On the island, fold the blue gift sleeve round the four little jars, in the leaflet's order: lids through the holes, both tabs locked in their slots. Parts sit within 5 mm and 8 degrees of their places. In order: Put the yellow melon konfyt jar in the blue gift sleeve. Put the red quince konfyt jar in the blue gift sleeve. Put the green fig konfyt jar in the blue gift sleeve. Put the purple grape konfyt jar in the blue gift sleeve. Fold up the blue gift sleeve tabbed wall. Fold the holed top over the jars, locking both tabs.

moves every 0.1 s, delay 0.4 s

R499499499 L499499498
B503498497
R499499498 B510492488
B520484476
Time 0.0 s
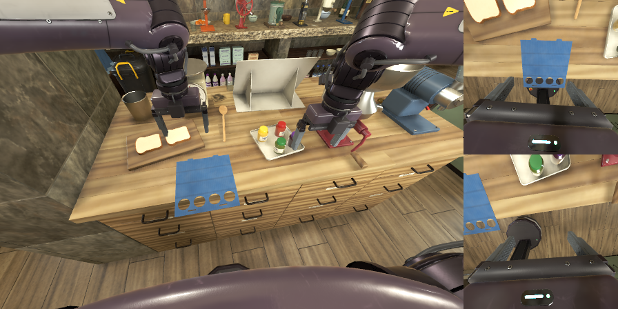C551 R556590330500600500599500513110e601506271 L462587340500600500599500512110e417507280

B529477466
B535471458
B539467453
L502499498 B540466452
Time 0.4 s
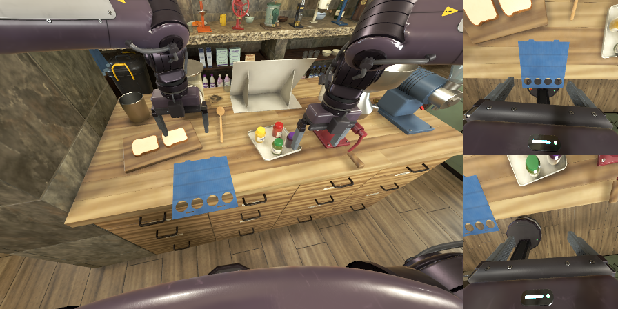C551 R556589331501600500599499513110e603506273 L462587341500600501599500512110e419507282

B539467453
B535470457
B529476464
L497499497 B521482473
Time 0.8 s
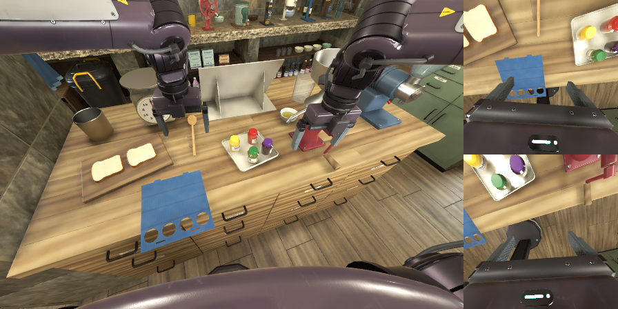C552 R556591330500600499599500513110e601506270 L462587340500600500599500512110e417507279

B512490484
hold
hold
hold
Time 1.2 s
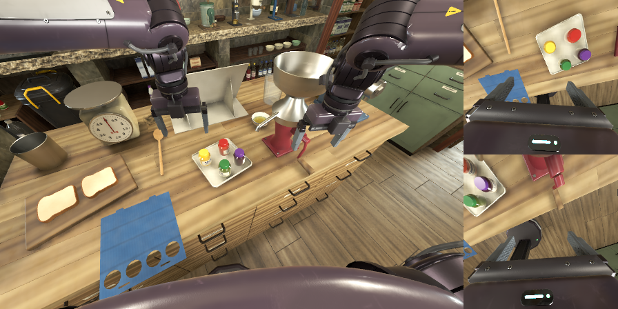C552 R555590329500600500599501513110e600506269 L461587339499600500599501512110e415506278

hold
hold
hold
hold
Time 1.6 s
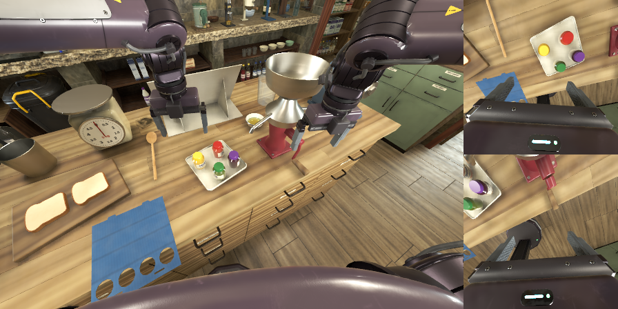C551 R556590329500600500599500513110e602506271 L461587340500600500599500512110e417506280

hold
hold
hold
L499489500503507504500e513487494
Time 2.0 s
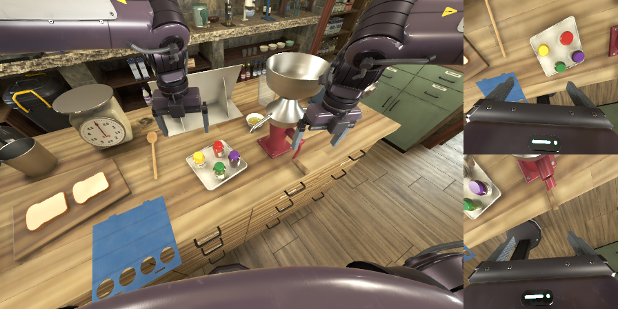C551 R556590330500600500599500513110e601506270 L462587340499600500599501512110e417507279

L498479502505513507500e520478487
L497476502506515509500e518481487
L496478502507515509500e515485489
L494480505507515508500
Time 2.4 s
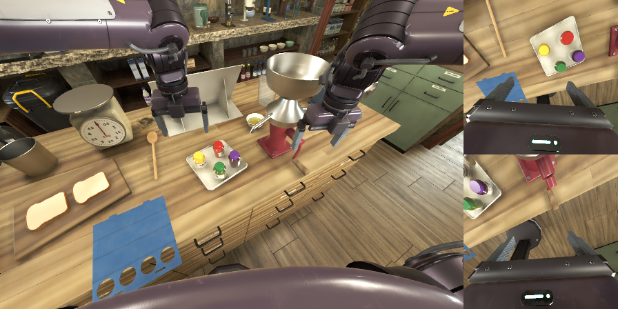C551 R556590330500600500599500513110e602506271 L462585340497600502600503508110e419504278

L493482508506515508500
L492483510506515509500
L492485511507515509500
L492486512507515508500
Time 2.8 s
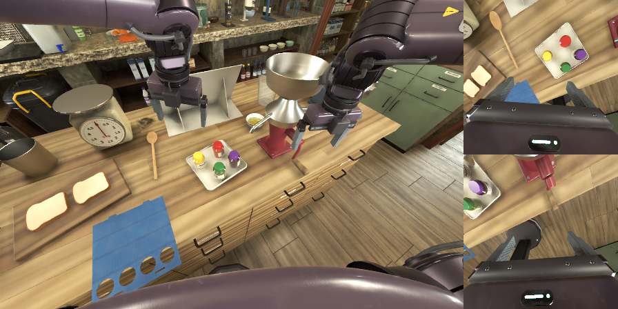C551 R556590330500600500599500513110e601506271 L460576343486598514598516485110e424496272

L492487514507515508500
L490490516507515508500
L489492517507515509500
L489493519507514509500e498502502
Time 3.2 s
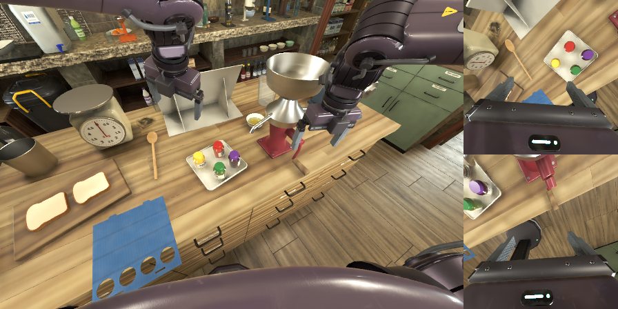C551 R556590330500600500599500513110e601506271 L457569348478594527589531466110e427493268

L489494521506514508500e491507507
L488495522506515508500e487509509
L487496522507515508500e486510508
L487496522507515508500e485510507
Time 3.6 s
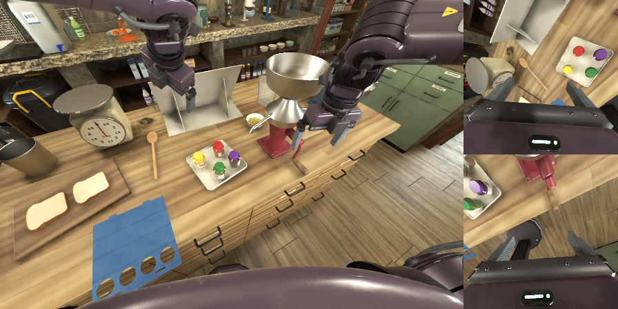C551 R556590330500600500599500513110e601506271 L453565357474587542573547451110e427492267

L488495522507515509500e487508505
L489495522507515509500e486510506
L489495522507515508500e484511505
L488496522507515508500e484510504
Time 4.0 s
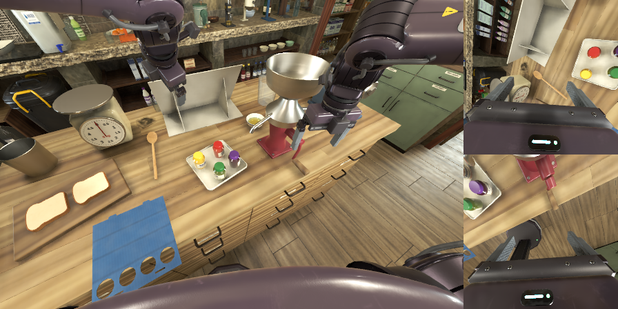C551 R556590330500600500599500513110e601506271 L448563367475579556554560440110e421495269

L488496521507515508500e481514505
L489496521507515508500e477519507
L489495522507515508500e477521507
L489495522507515508500e479520506
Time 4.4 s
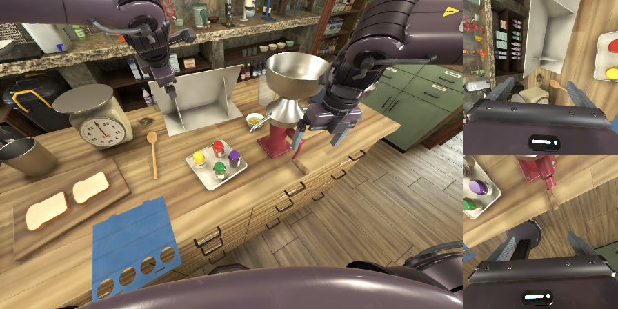C551 R556590330500600500599500513110e601506271 L443561378479569569530572437110e414499271

L489495521507515509500e481520504
L490495520507515509500e483519503
L490495520506515508500
L490495521507515508500
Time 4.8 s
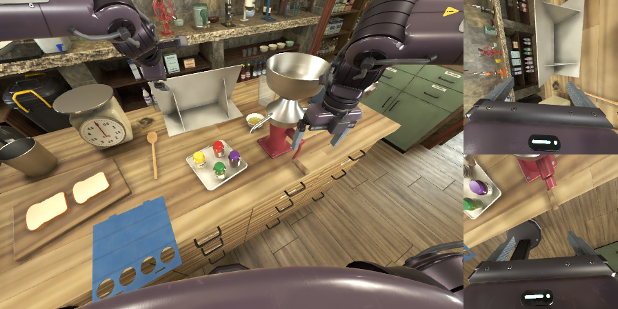C551 R556590330500600500599500513110e601506271 L439560388488560579506580441110e404507273

L491496521507516508500e488519505
L491497520506516508500
L490496520507515508500
L491495520507515509500e497517508
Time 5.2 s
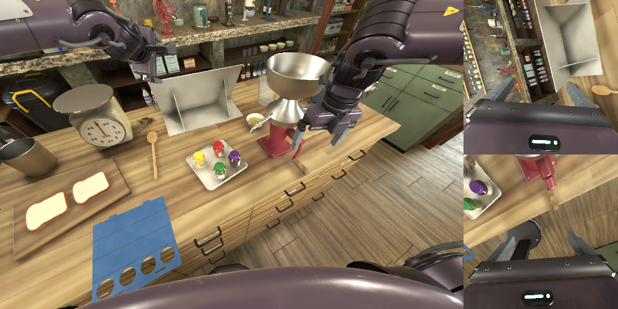C551 R556590330500600500599500513110e602506271 L435557398500551586482585450110e397513273

L491495519507515509500e499518511
L491496519507515508500
L491496519507515508500
L492496519507515508500
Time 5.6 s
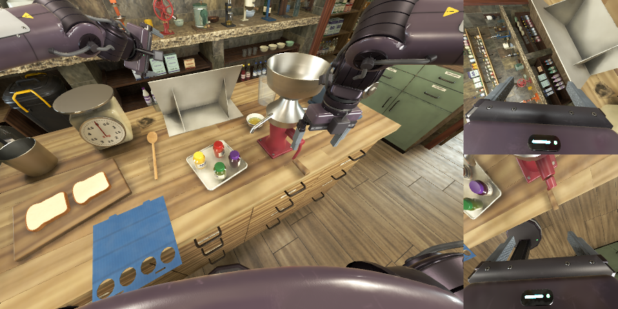C551 R556590330500600500599500513110e602506271 L431556408515543589460585465110e394521275

L492496519506515508500
L492496518506514508500
L493497515506513507500
L496498508504508505500
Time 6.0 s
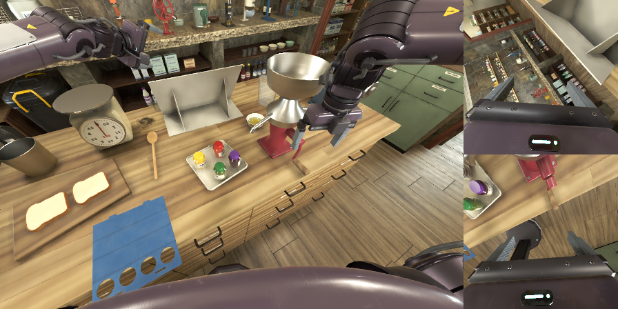C551 R556590330500600500599500513110e602506271 L427555418530537588444581485110e396526280

L498498502502503502500
L499498499501501500500
hold
hold
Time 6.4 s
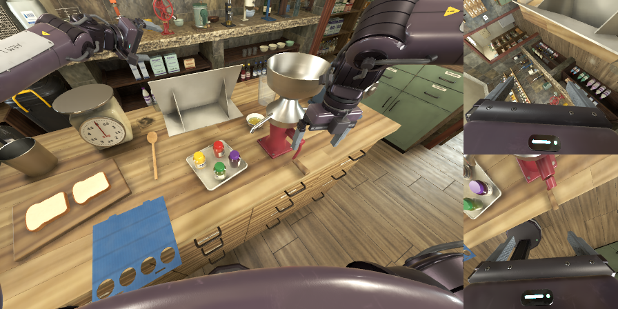C551 R556590329500600500599500513110e602506270 L424554425543535584434575502110e403532287

hold
hold
hold
L500498496
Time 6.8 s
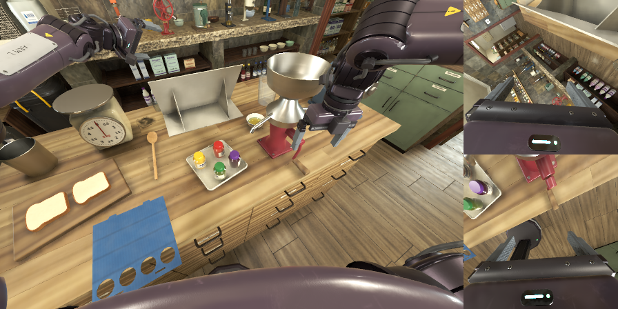C551 R556590329500600500599500513110e602506270 L424554425543534583434575504110e404533288

L500498495
L500498496
hold
hold
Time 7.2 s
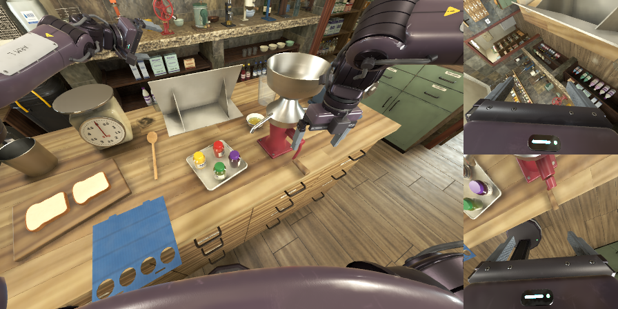C551 R556590329500600500599500513110e602506270 L424554425543534583434575504110e403533288

hold
hold
R501499499
R504498499501501500500
R506497499501502501500
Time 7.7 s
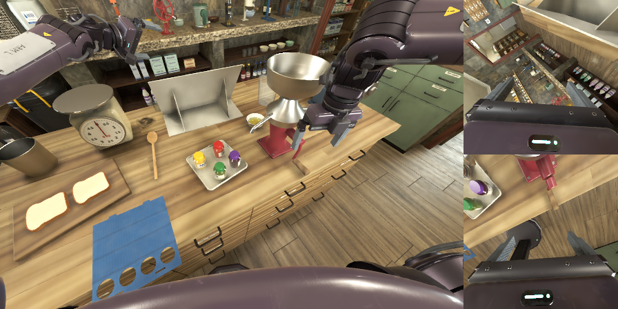C551 R556590329500600500599500513110e602506270 L424553425543534583434575504110e403533287

R508496499502503502500
R511496500502503502500e505501492
R513495499503504502500e505500491
R514495499503505502500e508502489
R515495499503505503500e509505488
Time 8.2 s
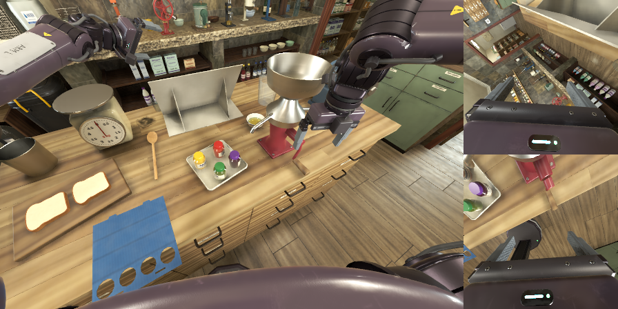C551 R558589330499600501599501511110e604507268 L424553425543534583434575504110e403533287

R515495499503505504500e510507487
R515496498504505505500e511509486
R515498497504505505500e513512485
R514499496504505506500e513515486
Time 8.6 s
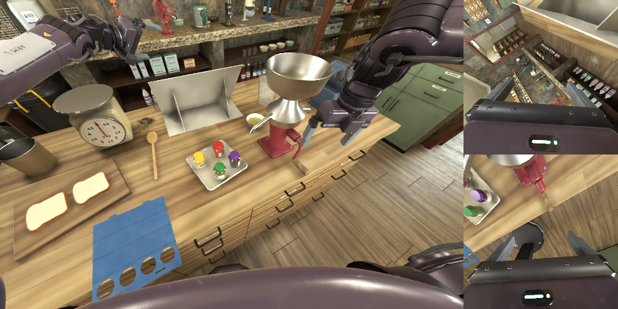C551 R564588330495600505600504504110e608509262 L424553425543534583434575504110e403533287

R511500497504505507500e513516486
R507501497503504507500e512518488
R504503497503503508500e512521489
R500504498504503509500e512524490
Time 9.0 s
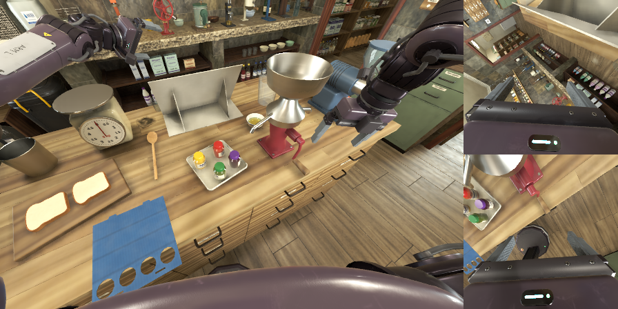C551 R570586330488599512599513497110e615515254 L424553425543534583434575504110e403533287

R495505498504501509500e511525493
R490506498503499509500e509527498
R485506499503498510500e507529502
R479505500503497510500e506529505
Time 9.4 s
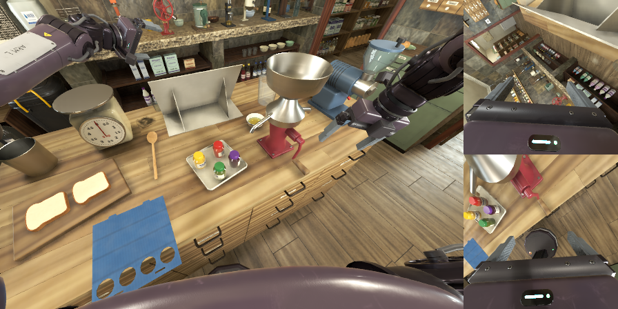C551 R573588329476595518596525492110e621526247 L424553425543534583434575504110e403533288

R473504501504495509500e505532510
R469503501504493508500e504532515
R465501501504492508500e501530520
R461499500504490507500e498531523
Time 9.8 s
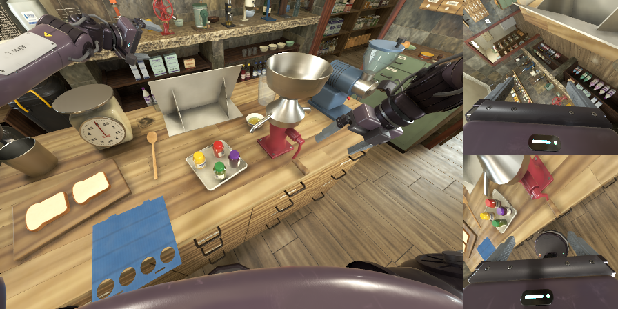C551 R568590330462590522591540495110e625539247 L424553425543534583434575504110e403533288

R458496499505489506500e496528528
R456494498505488505500e493523531
R455493497505487503500e490517534
R455491495506487502500e488512536
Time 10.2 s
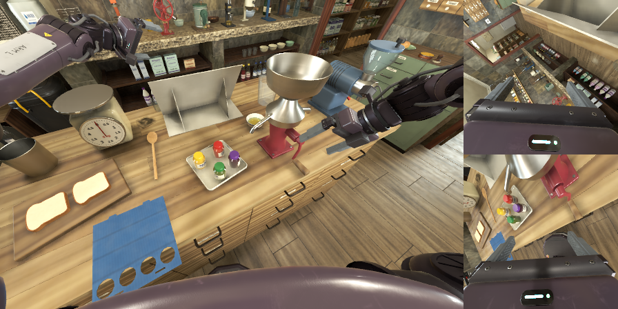C551 R553591331448583522585552508110e625551254 L424553425543534583434575504110e403533288

R456490493506486500500e486505534
R458491491507486499500e485499534
R461491489508486498500e485494532
R464492488507487496500e482491531
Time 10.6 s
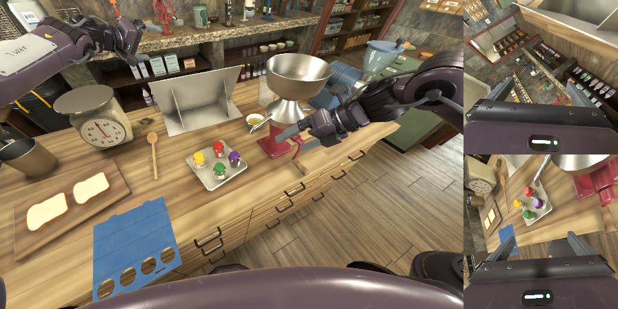C551 R534589331439578517579555528110e622558267 L424554425543534583434575503110e403533287

R468493488507487495500e481487529
R472495488508488494500e482485526
R476496488508489493500e482481523
R480497488508489493500e482479519
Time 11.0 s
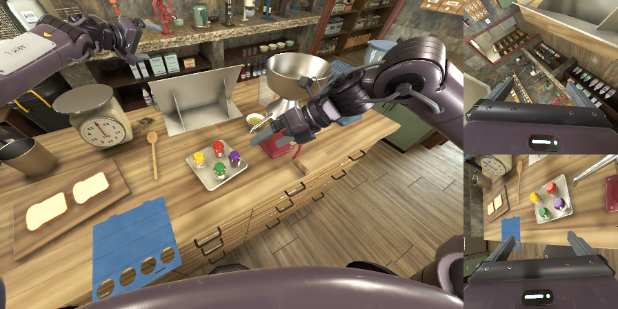C551 R516586327438578512571549550110e615556280 L424554425543534583434575504110e403533287

R484498489508490493500e483478515
R487500491507492492500e483480515
R490500493507493492500e483479512
R492501494507493493500e485479508
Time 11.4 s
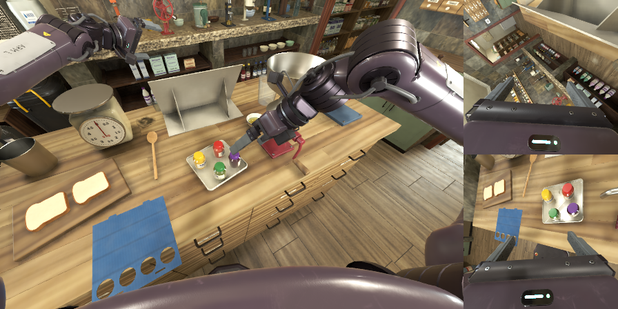C551 R504584322445583510565535568110e608547290 L424553425543534583434575504110e403532287

R495501495506494493500e487480506
R497501495506496493500e487483506
R499501496506496494500e488485504
R499500498505497495500e491486502
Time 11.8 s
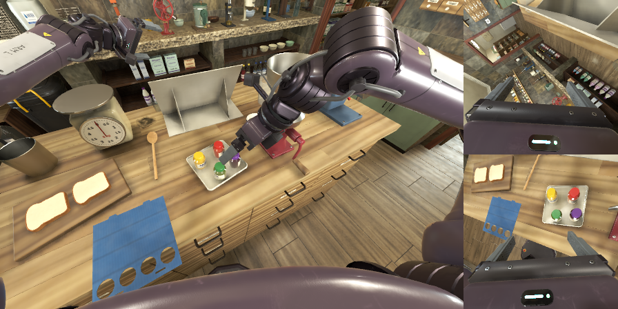C551 R499584319453587514559519579110e601537294 L424553425543534583434575504110e403532287

R500500499503498496500
R501500498502498496500
R501500499502499497500e495493501
hold
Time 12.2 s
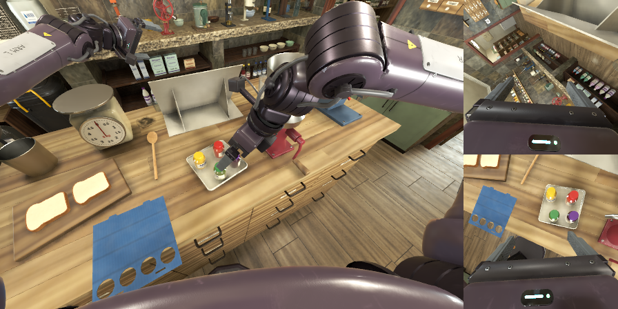C551 R497585318461590519554506584110e596530296 L424554425543534583434575504110e403533287

hold
hold
hold
hold
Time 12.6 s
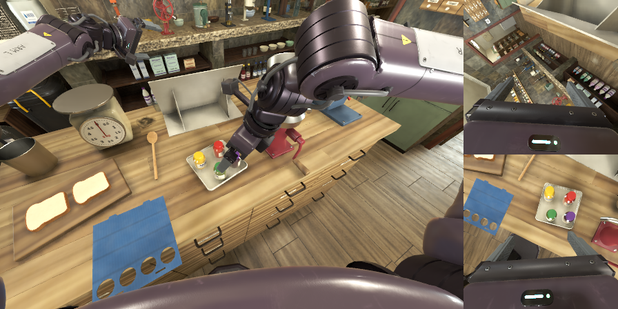C551 R497585318465591521553500585110e594527296 L424553425543534583434575504110e403533287

R501499497
hold
R501499498501499500500
hold
R500500499500500500500
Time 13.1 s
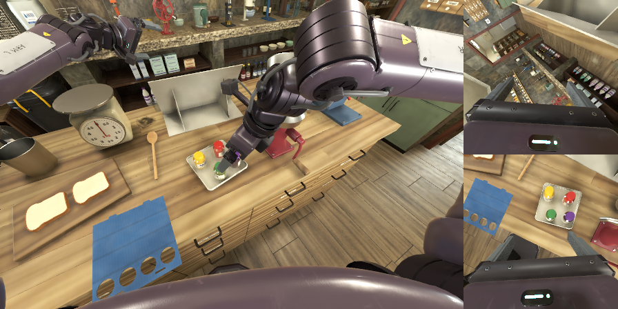C551 R497585318465591521553501585110e595527296 L424553425543534583434575504110e403532287

L504501493498498499500
L511505480493495495500
R501499498 L516507468489492491500
L518507464488491490500
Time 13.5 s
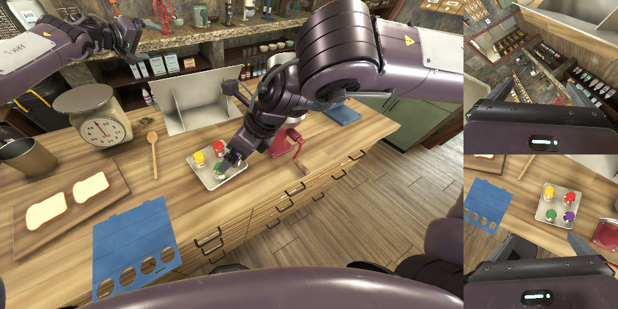C551 R497585318465591521552500585110e595527296 L424553425543534583434575504110e403532287

L519508464488491491500e488487484
L519509466487491491500e492488486
L519510467487491491500
L519509467487491490500
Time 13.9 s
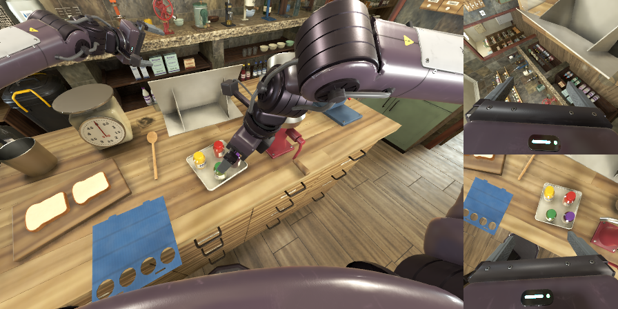C551 R497585317465591521552500585110e595527296 L430556413539541583444581486110e395526278

L519509466487491490500
L519509465487491491500
L519508465488491491500e498495494
L519509466488491491500e499495495
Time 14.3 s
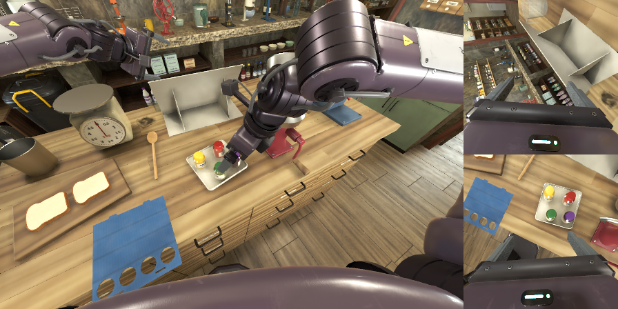C551 R497585318465591521552500585110e595527296 L438561399534552579460584462110e389522271

L519509466487491490500e499497497
L520509466487491490500
L520509466487491491500
L519509466487491491500
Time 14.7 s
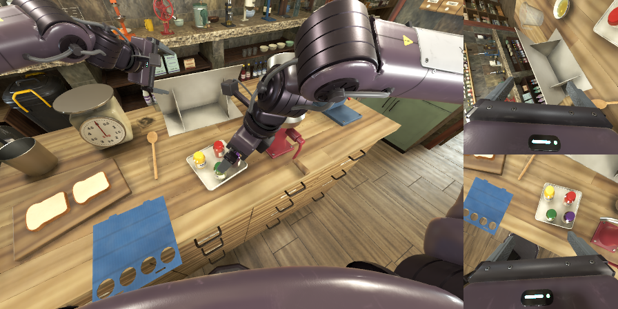C551 R497585318465591521552500585110e595527296 L446565384531561573479579443110e387520267

L518511468488491490500
L516514471488491490500e500501501
L514518475487492491495
L512521479487492491500
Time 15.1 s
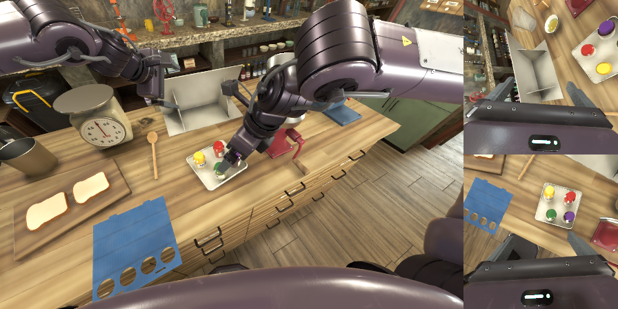C551 R497585318465591521552500585110e595527296 L455570369531570564500568426110e386520265

L510525482487491490488
L507528486488491490500
L504532490488491491492
L503535494488491491500e501515510
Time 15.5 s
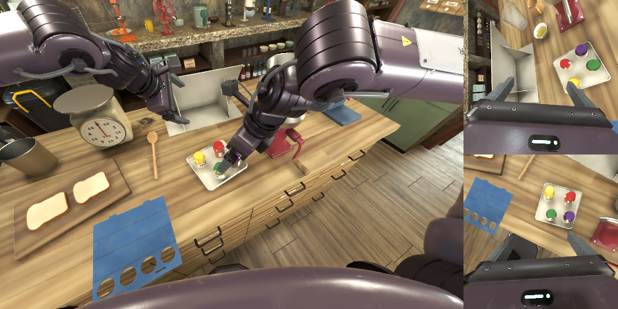C551 R497585318465591521552500585110e594527296 L461578358534577555520551416106e385522266

L502537496488491490493e501515509
L501537497487491490500
L501536497488491491492
L501534497489491491500
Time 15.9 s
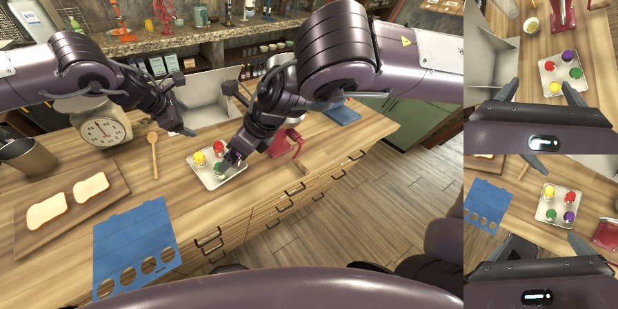C551 R497585318465591521552500585110e595527296 L463592354538581545539530413090e384528269

L501528497491493492500
L501516498495496496500
L501507498498498499500
hold
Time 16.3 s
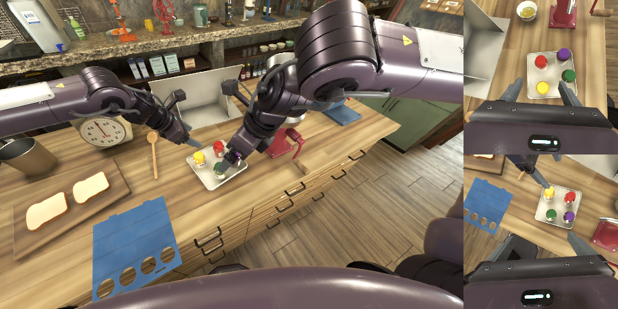C551 R497585318465591521552500585110e594527296 L464609353545582535554507416075e384536272

hold
hold
hold
hold
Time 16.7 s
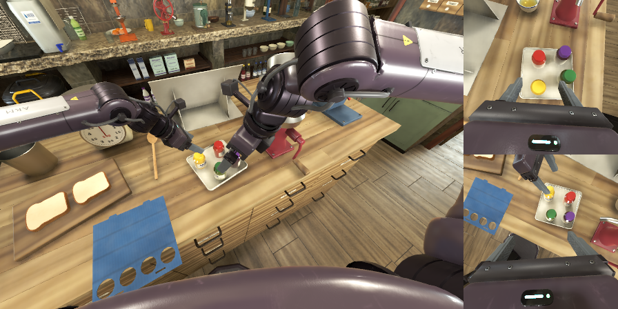C551 R497585318465591521552500585110e595527296 L464614353547582533557500418075e384539273

L500499499
L500499500
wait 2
L501518500500501499500
L502536502e506513510
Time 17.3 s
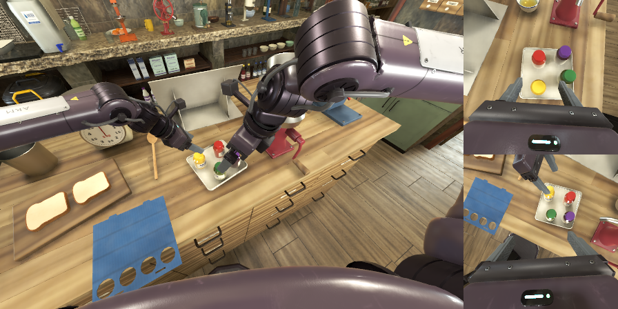C551 R497585318465591521552500585110e595527296 L464614353546582533557501418075e384539273

L502543502
L501540501500500500500
L501533498
L500522498
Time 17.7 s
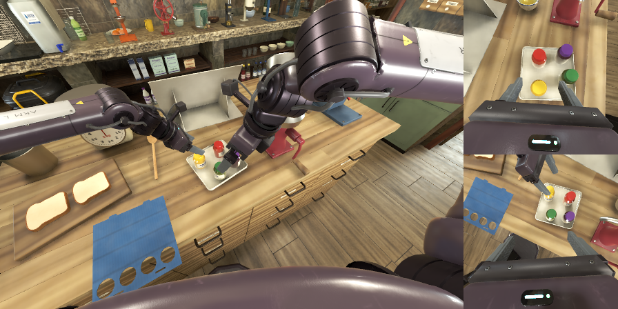C551 R497585318465591521552500585110e595527296 L464624354548582532557500418075e385542276

L500513498
L500507498
hold
hold
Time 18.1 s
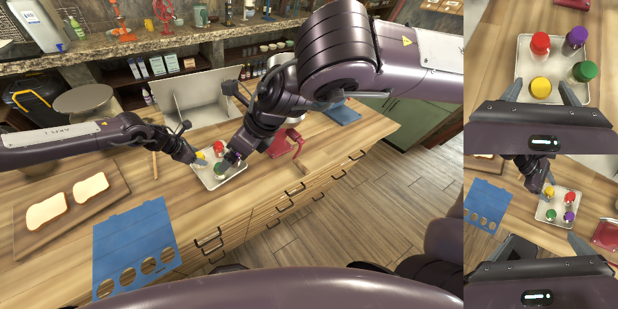C551 R497585318465591521552500585110e595527296 L465636354548582532556500417075e387549278

L501499500500500500460
L501499499500500500460
L500499499500500500460
hold
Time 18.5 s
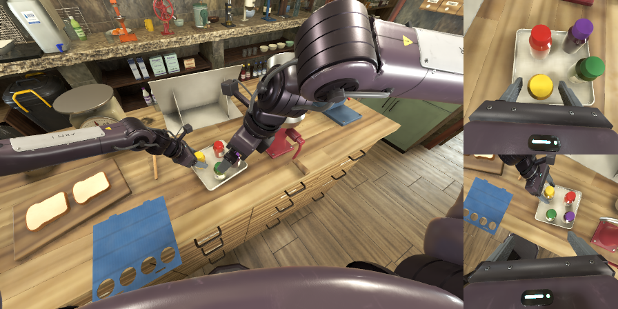C551 R497585318465591521552500585110e595527296 L465638354548582532556500417075e387550278

L500499499500500500460
L500499499500500500460
L500500499500500500490
L500500499500500500490
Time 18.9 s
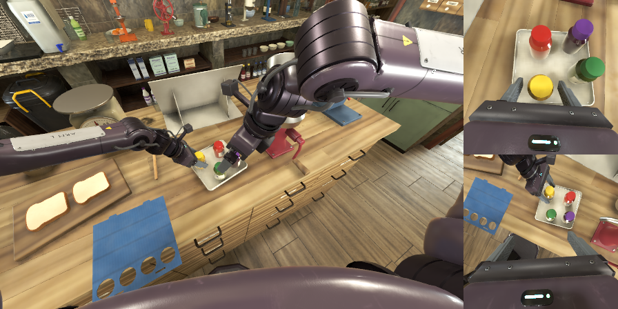C551 R497585318465591521552500585110e594527296 L465638354548582532556499417058e387550279

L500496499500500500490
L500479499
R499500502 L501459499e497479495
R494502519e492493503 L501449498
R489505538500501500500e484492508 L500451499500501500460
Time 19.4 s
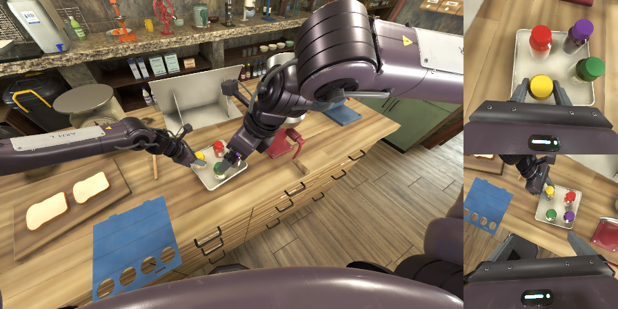C551 R497585318465591521552500585110e594527296 L465638354548582532556499417049e387550279

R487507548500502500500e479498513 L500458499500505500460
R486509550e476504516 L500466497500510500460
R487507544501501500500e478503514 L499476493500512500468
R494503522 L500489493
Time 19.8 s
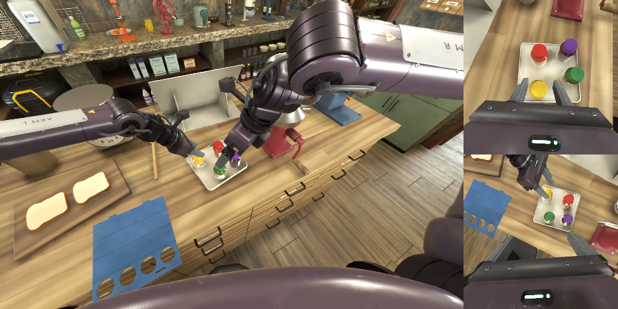C551 R494586327465591521553500585110e591525298 L464618355548582532556500417047e385541276

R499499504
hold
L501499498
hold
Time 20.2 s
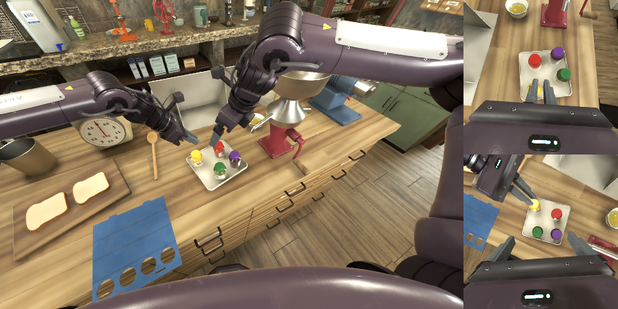C552 R490590343466592521554500584110e583526302 L464609352552582525545500411011e385536273

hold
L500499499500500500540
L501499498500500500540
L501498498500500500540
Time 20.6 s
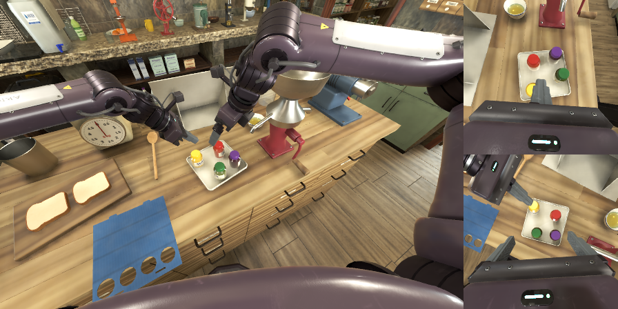C551 R490589344466591522554500584110e583526303 L464608352552582525545500411000e385536273

L501499499500500500540
L500499499500500500540
L500500499500500500540
L500499499501500500539
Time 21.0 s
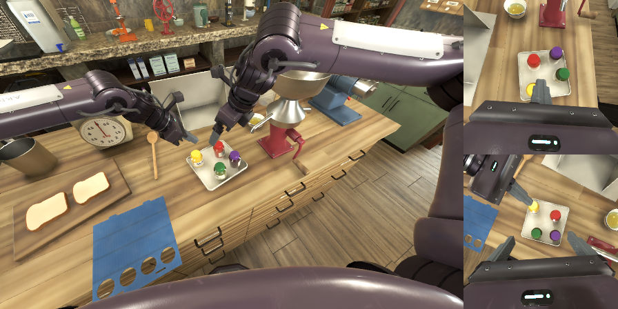C551 R490589344466591522554500584110e583526303 L465608352552582525545499410008e385536273

hold
L501499499500500500500
hold
L499511501500496500500
